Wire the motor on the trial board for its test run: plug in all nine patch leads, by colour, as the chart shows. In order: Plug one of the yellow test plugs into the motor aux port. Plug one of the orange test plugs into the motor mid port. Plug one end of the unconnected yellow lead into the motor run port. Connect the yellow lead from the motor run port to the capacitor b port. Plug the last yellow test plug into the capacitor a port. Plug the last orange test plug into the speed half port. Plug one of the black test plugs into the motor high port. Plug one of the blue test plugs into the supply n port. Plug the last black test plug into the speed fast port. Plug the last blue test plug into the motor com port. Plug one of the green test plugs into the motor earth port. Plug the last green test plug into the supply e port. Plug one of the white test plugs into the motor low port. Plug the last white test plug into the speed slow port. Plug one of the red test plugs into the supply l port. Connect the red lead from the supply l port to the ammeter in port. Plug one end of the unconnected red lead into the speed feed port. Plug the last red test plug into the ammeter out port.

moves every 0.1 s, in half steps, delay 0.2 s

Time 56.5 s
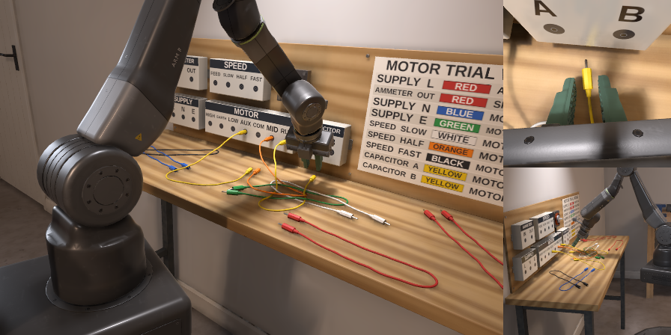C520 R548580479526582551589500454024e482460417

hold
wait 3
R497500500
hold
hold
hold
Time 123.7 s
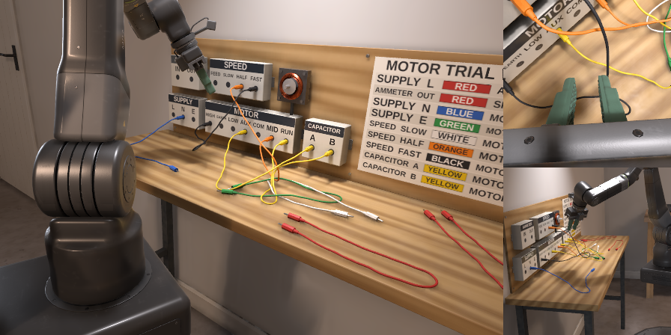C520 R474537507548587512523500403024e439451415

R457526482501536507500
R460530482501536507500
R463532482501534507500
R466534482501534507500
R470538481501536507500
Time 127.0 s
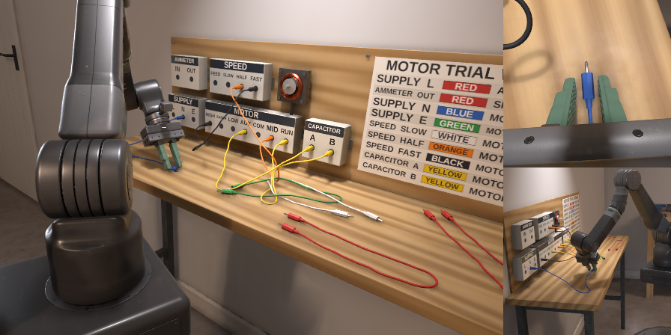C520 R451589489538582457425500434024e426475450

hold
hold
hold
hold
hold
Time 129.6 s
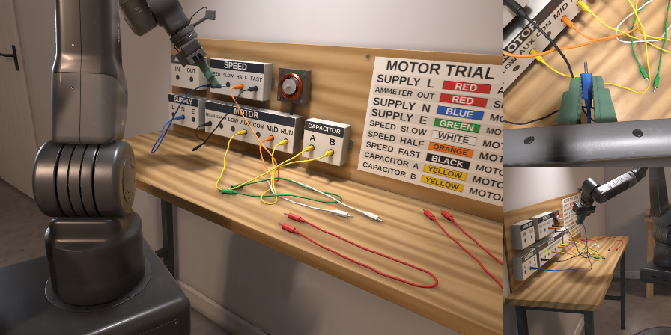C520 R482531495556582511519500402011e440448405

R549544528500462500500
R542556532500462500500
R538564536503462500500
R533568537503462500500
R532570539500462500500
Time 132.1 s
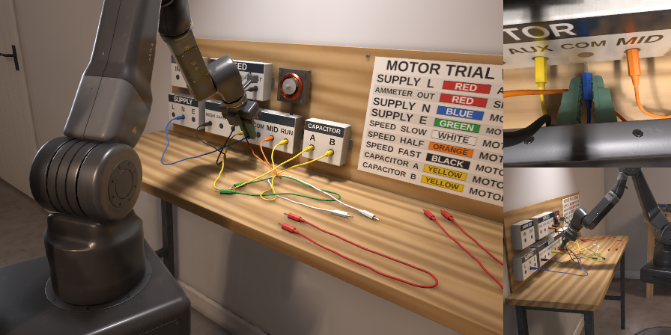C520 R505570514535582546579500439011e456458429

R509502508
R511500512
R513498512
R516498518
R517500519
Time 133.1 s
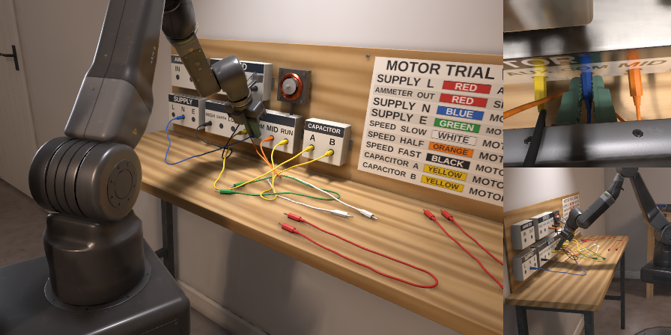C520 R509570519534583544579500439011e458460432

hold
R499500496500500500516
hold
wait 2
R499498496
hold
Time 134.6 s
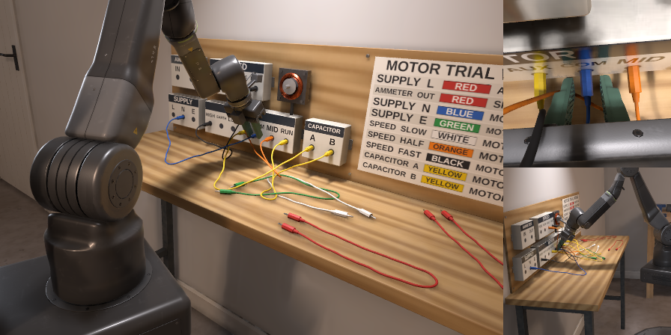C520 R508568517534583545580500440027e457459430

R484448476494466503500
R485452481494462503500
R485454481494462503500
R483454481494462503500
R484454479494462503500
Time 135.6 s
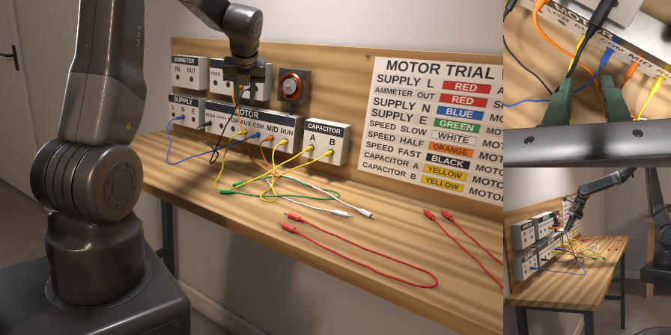C520 R499541505502587549600499498030e453448406

R495472467494464500500
R498474464494464500500
R502480460494462500500
R502484458495462497500
R505490455495464497500
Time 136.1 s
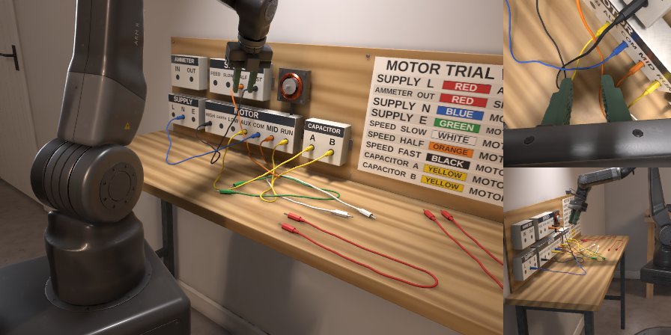C520 R497533497486590542595500533030e454447401

R508494452495464497500
R510502454495464497500
R510506454495464497500
R508512458496462496500
R508518464496462496500
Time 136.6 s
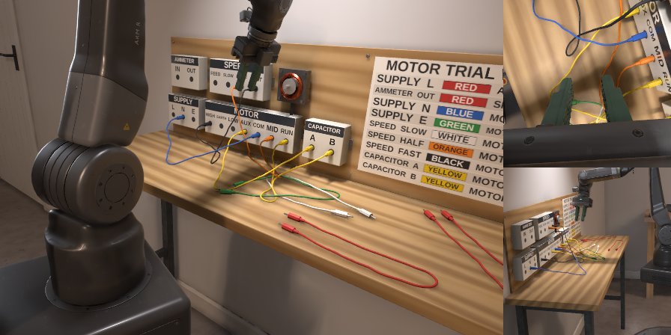C520 R499531485475592530577500564030e456447399

R506524468496464496500
R506526471497464497500
R504530475496464496500
R504536478497464494500
R501540480497464494500
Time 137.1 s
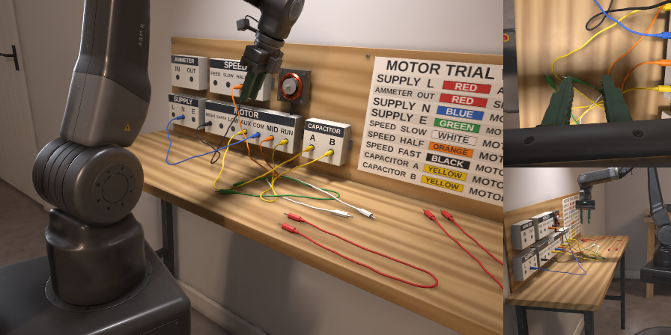C520 R501536475470594518550500587030e458448401

R501542483497464494500
R501544489499462496500
R501546489500462494500
R501548489500464494500
R502548490500464494500
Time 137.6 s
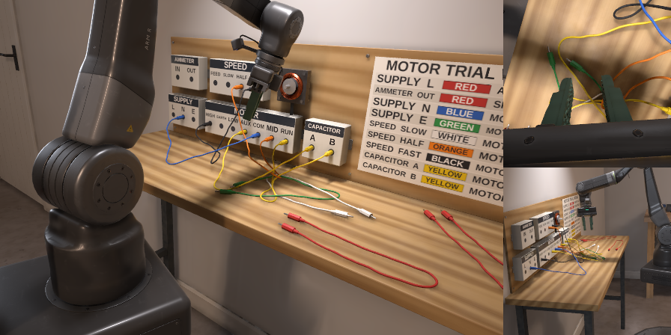C520 R502548471471595505516500599030e462450407

R500548492500464494500
R500548492502464493500
R501548489502464493500
R502546490500464494500
R502538493502470496500
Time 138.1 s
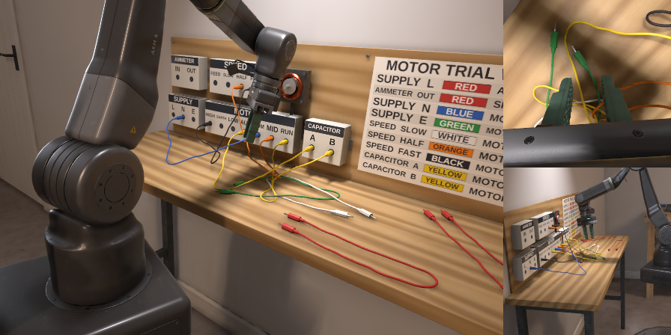C520 R502561469476597496481500598030e464453414

R500530494502478496500
R500514494500488497500
hold
R499498499
hold
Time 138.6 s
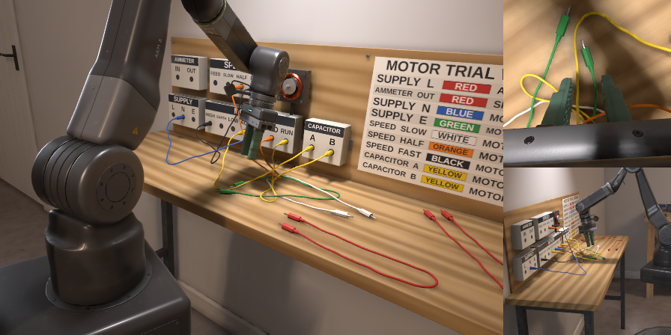C520 R503571467481598491458500591030e465455419

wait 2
R496504501500494506492
R490510504497488511500
R487514504492484515500
R484518503491480516500
R480532499491480516500
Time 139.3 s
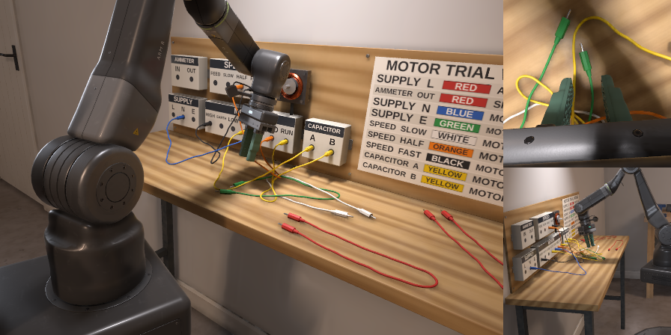C520 R501573468476596487452500588022e467456421

R479544492489484515500
R484548488492488512500
R487544488495490507500
R494526487
R501508489
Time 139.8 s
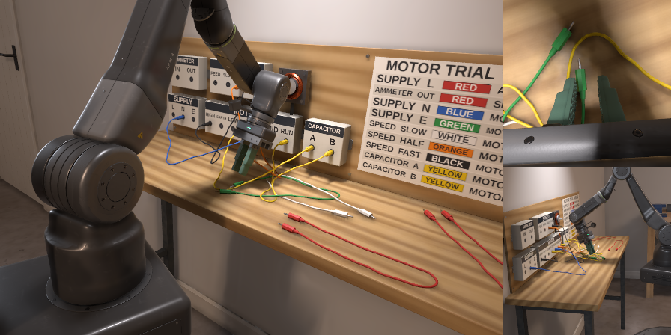C520 R497583467467591475439500579022e472464432

R503506495500500500500
R500514497
R500518497
R500514497
R499508499
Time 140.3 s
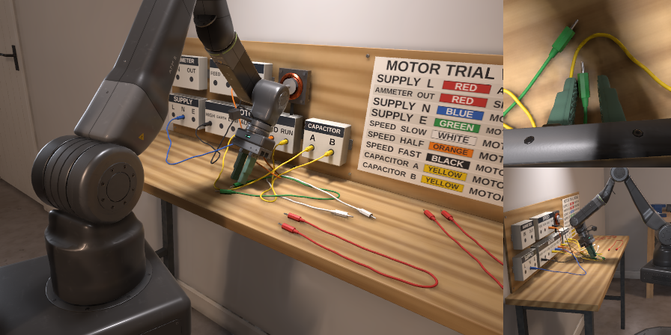C520 R497588465466590474438500578022e473466434

R499502499
hold
R499500499501500501478
hold
hold
hold
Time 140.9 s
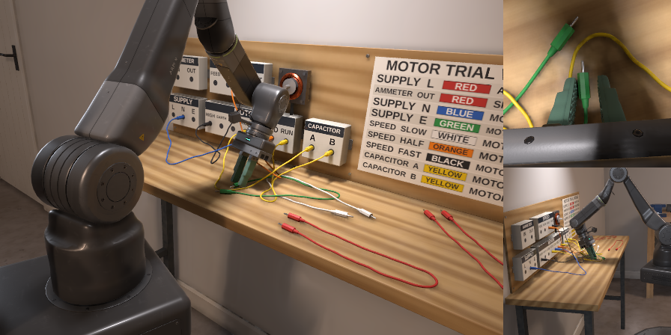C520 R497589465466590473438500578022e474467436

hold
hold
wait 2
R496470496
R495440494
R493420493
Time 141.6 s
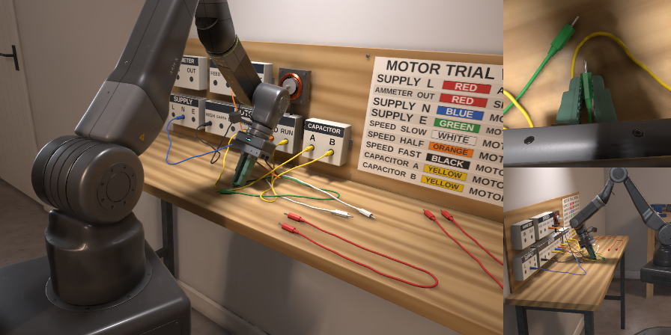C520 R497589465466590473438500578011e474467435

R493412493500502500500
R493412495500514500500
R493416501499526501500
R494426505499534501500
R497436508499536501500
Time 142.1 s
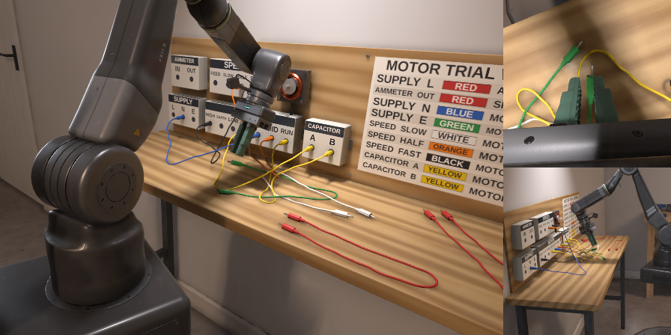C520 R495566464465591477444499583007e467458423

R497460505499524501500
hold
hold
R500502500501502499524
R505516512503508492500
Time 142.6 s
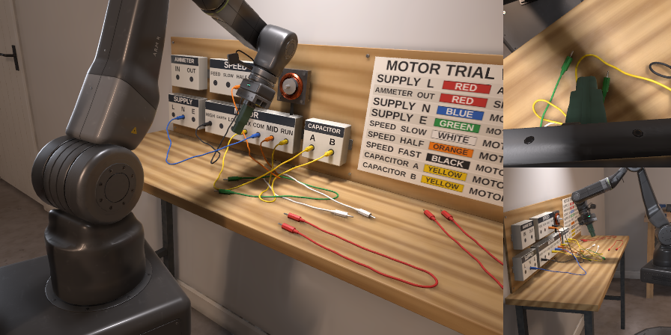C520 R494555466460590484462500593000e465454416

R510532523505514485500
R514548531507518481500
R517556534508522476500
R513552526507520478500
R508540517504516483500
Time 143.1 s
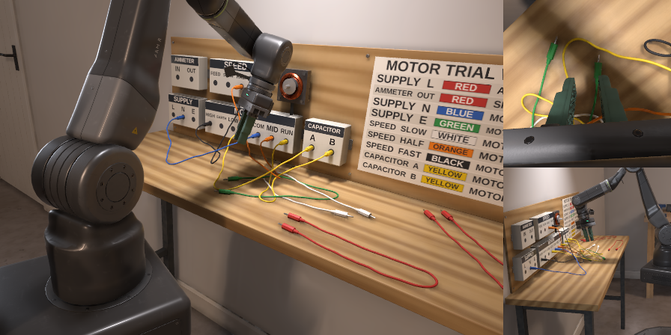C520 R497564472470595492473500596024e465455418

R504522507502508490500
R501504501502502496500
hold
hold
R496512496500500508500
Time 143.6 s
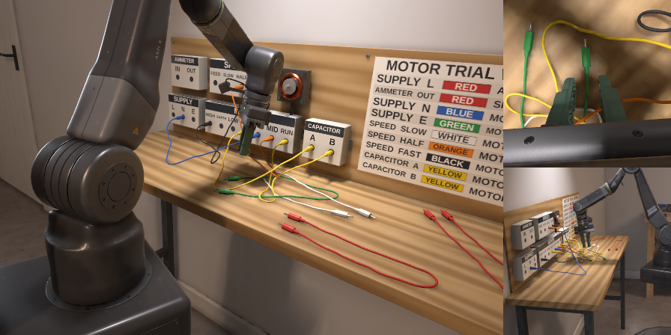C520 R499571476479598496483500599024e465456421

R493524495498502518500
R492534497496502528500
R489540497495502531500
R485546495494502529500
R483546493496502525500
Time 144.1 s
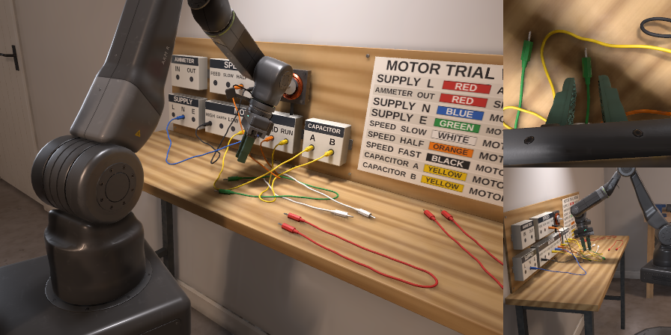C520 R497577475464593494484500599024e469460426

R483544493498502515500
R485538495
R489522497
hold
hold
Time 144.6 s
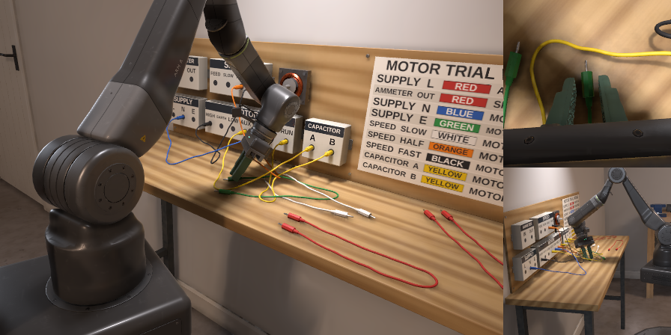C520 R493589474450586492485500599024e478468435

R501498499500500500476
hold
hold
hold
hold
hold
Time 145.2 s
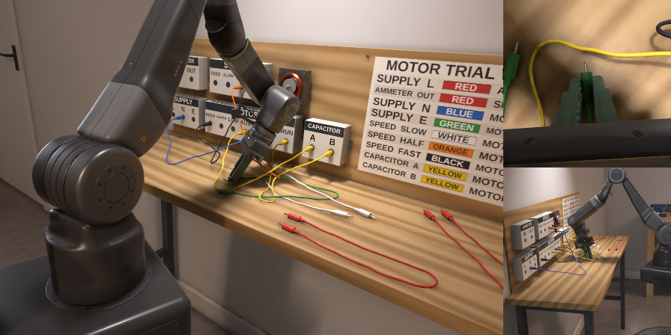C520 R493589474450586492485500599012e478468435

R496470496
R495438494
R495420491
R495414491501502501500
R495412497501512501500
R494412503499522501500
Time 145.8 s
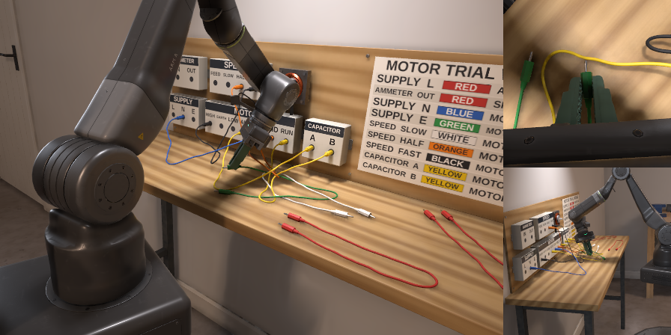C520 R492578474451587493485500599012e474463429

R494420508499530501500
R495428510501536501500
R495430510501538501500
R497430511500536503500
R496434514500536503500
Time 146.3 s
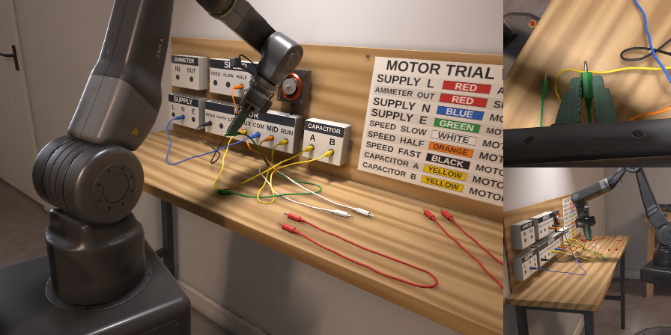C520 R491556475450586504508500600012e467454415

R493440517501538501500
R489446521501538501500
R486452526501536501500
R485460532501536501500
R481466536501536501500
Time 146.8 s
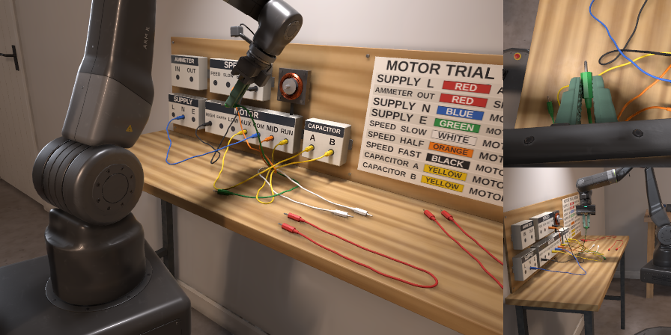C520 R490539480453585522543500590012e460449404

R475474541501538501500
R472482547503538500500
R469490552503536500500
R466494555501536501500
R466496555500538500500
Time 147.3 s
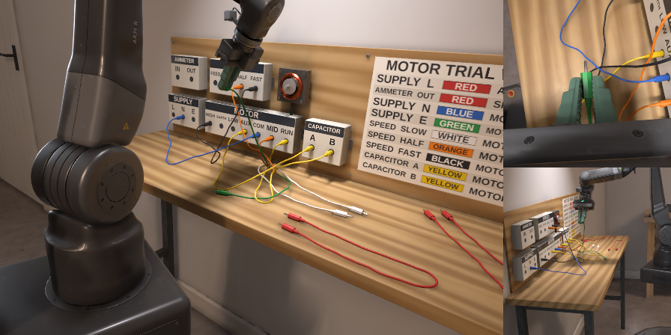C520 R484531491463585538572500570012e453447398

R466498558501538499500
R466498558503536500500
R467500556503536500500
R469500555503538500500
R470502554503538500500
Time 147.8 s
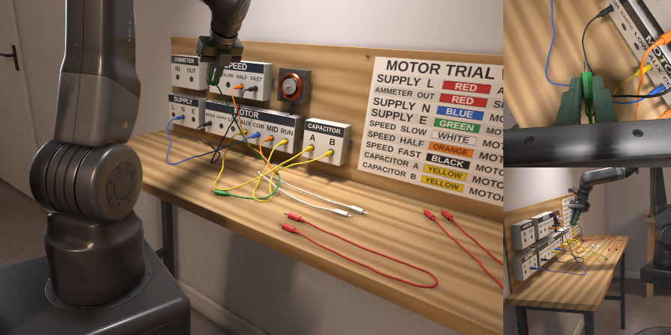C520 R474530507478584549591500541012e449447400

R475508550503538500500
R482516546503538500500
R489522542501538501500
R494528538501536501500
R501536534503536500500
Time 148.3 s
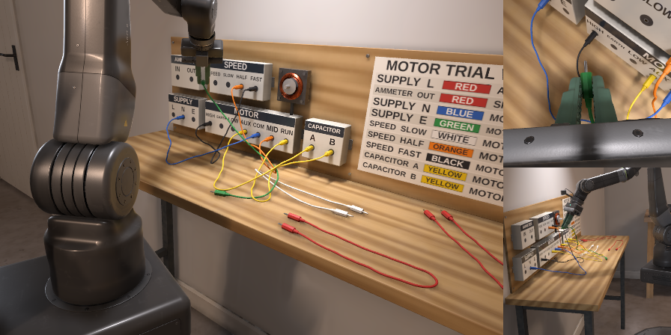C520 R467532522498584555600499506012e445448407

R507542529503538500500
R514550525501538499500
R521556521501538499500
R523558520503538500500
R522560518503536500500
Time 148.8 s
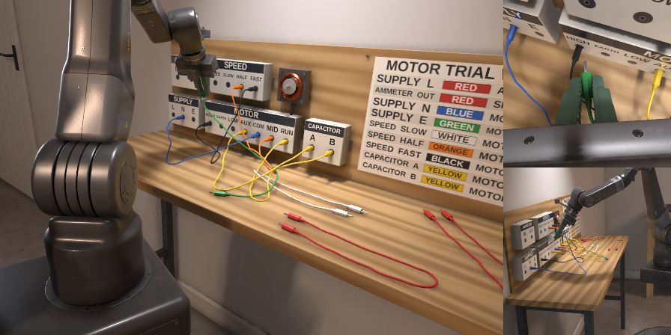C520 R468543532517583553596499471012e442453420

R520568517501534499500
R518576514501528499500
R512570508501518499500
R507556502
R501530499501502501500
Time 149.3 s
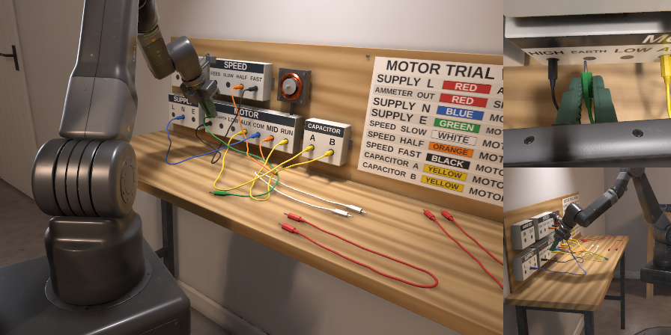C520 R473562537534582546581499442012e442462436

R500510497
hold
hold
hold
hold
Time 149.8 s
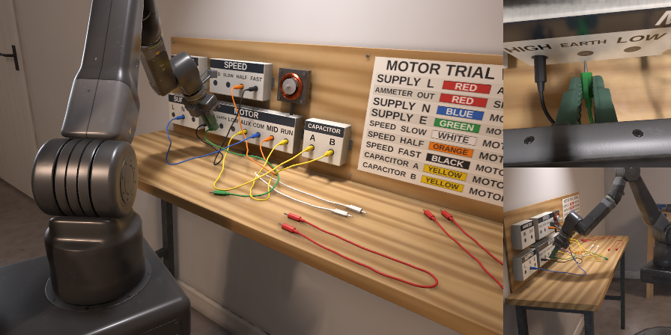C520 R474570538535582545579500439012e442465441

R501496499497500503500
R501494499494502505500
R503494500493502507500
R504496502494500505500
R507496505496500504500
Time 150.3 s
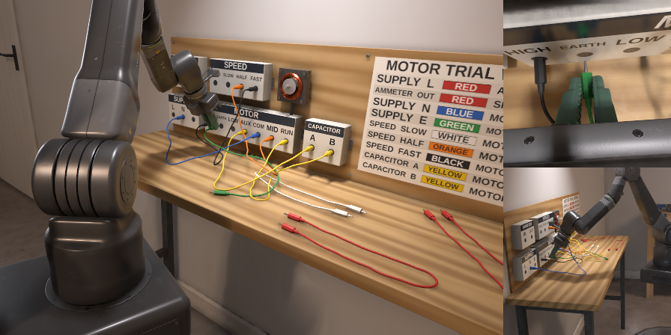C520 R475570538533584542579500438012e442465441

R508496509
R511498512
R513498515
R516496518
R515496516
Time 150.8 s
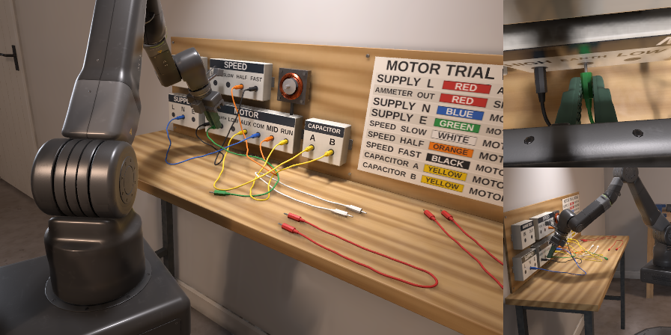C520 R476570540531587539579500438012e443467443

R507496507
R500498500
R500498497
hold
R501496499
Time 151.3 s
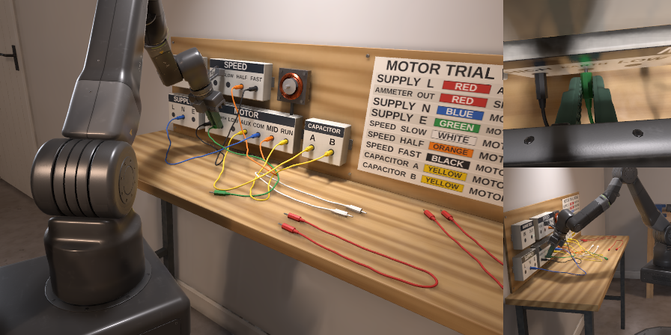C520 R477570541531587539579500438012e443467444

hold
R500496497
R492496485
R483496475
R476496465
R472498460
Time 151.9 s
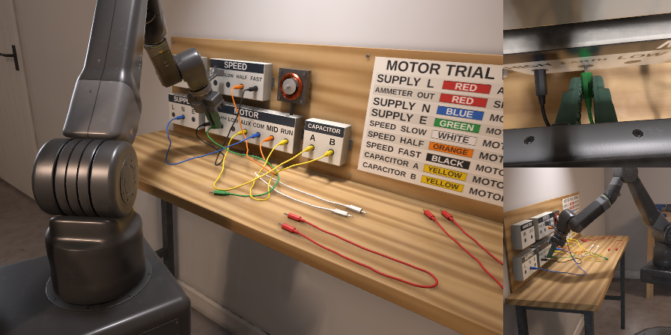C520 R476570540531586540579500438012e443467443

R463504453
R462510451
R488520481
R517530519
R532518539
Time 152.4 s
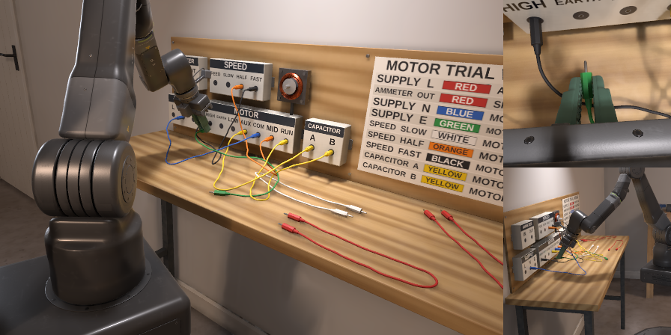C520 R468571529531586540579500438012e440462436

R532494539
R523474525
R511468512
R503476503
hold
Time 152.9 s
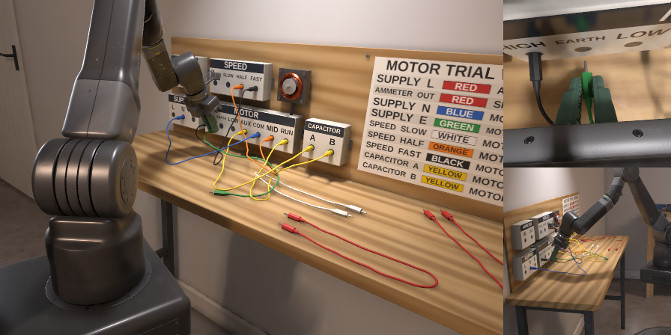C520 R475571538531586540579500438012e442466442

hold
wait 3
R501498501
R504498504
R507498507
R511498509
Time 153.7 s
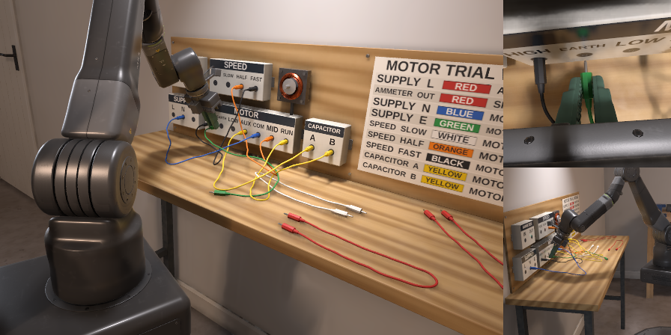C520 R475569538531586540579500438012e442465441

R513500512
R513498515
R516498518
R516498518
R508498509
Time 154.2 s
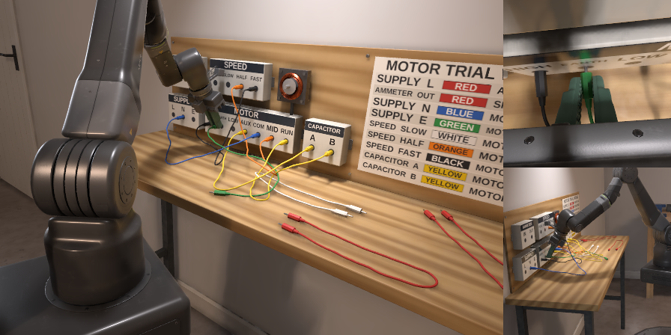C520 R477570541531587539579500438012e443467444

R497498497
R497498494
hold
hold
R499498496500500500515
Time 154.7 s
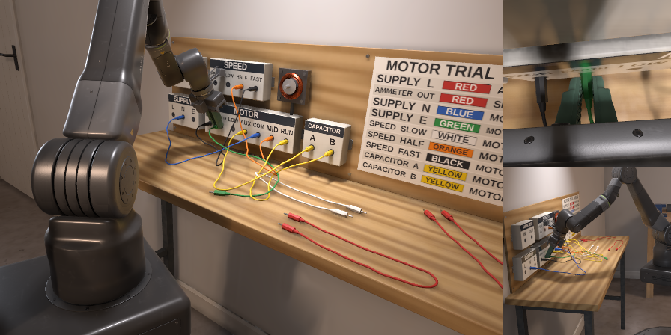C520 R478570542531586540579500438012e444468444

hold
hold
hold
hold
hold
hold
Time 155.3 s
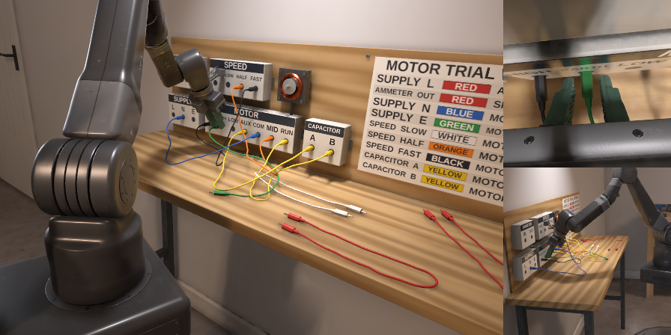C520 R478570542531586540579500438027e444467444

hold
R491470487500498500497
R483440478499494501500
R484416479499484501500
R489408488499472501500
R493406493496466501500
R496412493496464501500
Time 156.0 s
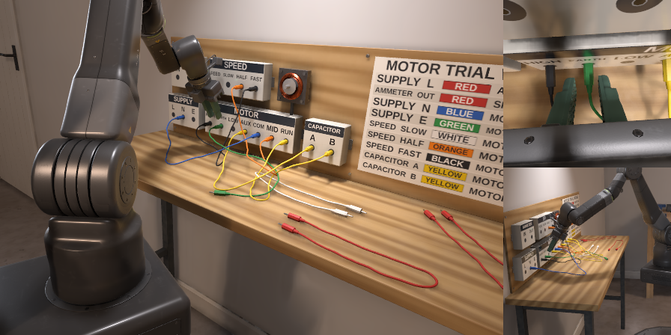C520 R475559539528587541582500443024e443462436

R501422486496462501500
R506434473496462501500
R512448460496462501500
R516460446496462501500
R522474432496462501500
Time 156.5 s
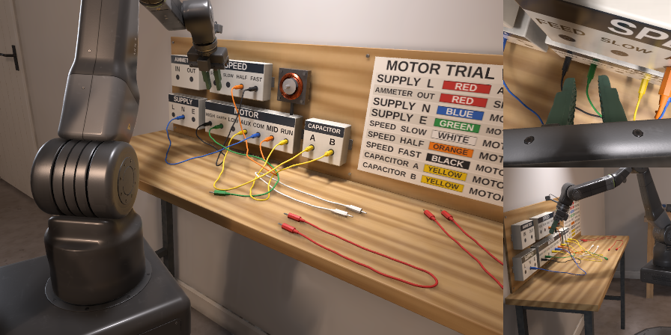C520 R475536535512588545597500475024e445455424

R527486422496462501500
R530494417497462500500
R530498411496462498500
R531500408494462500500
R532500410496462498500
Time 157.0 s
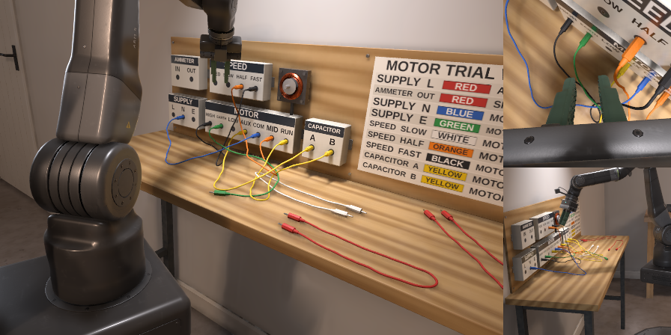C520 R481530517495590544599500511024e449449409

R532500410496462498500
R532498410496462498500
R532500410495462497500
R532502410495462497500
R527510414495462497500
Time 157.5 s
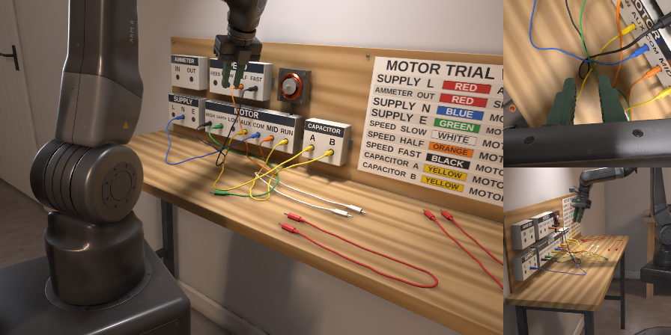C520 R490530492481591536589500546024e451446397

R523518421496462498500
R517532429497462497500
R511544437496462496500
R500556443496462496500
R494568452496462496500
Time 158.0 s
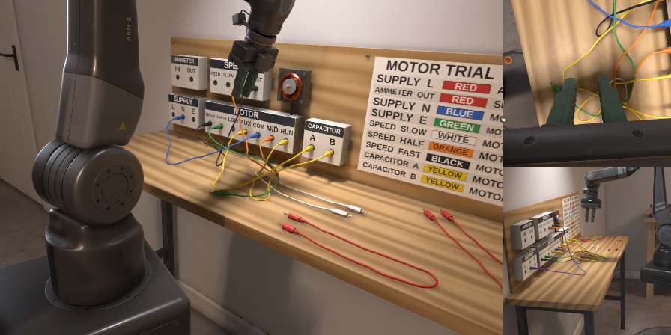C520 R496534470472593526567499575024e453446392

R490576458496464496500
R485582462497464497500
R482586462499462496500
R484584464499462496500
R486570469499468496500
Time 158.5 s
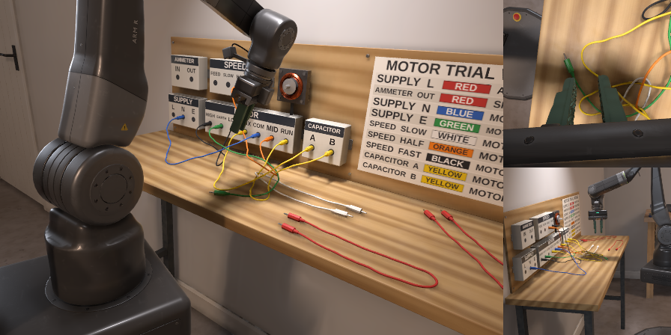C520 R495554457469594512536500593024e456447397

R491552475500478497500
R495528486500488497500
hold
hold
hold
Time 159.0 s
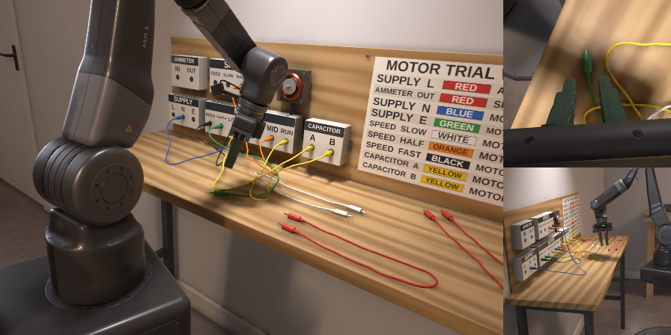C520 R492571450469595504511500599024e461449404

hold
hold
R499500501
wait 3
R496512498501500510500
R493526498502500520500
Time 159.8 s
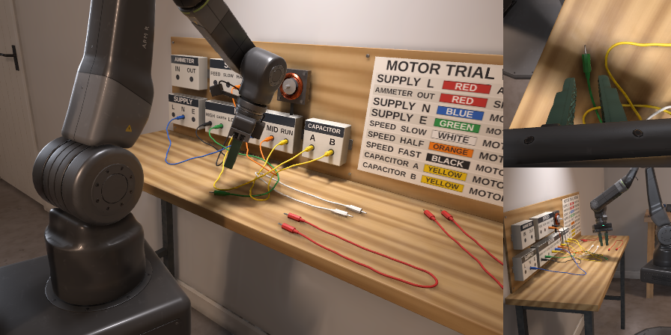C520 R491571450470595503511500599024e460449404

R493538501504500526500
R489542499504500529500
R486548499503500527500
R484550501502500523500
R484546501502500514500
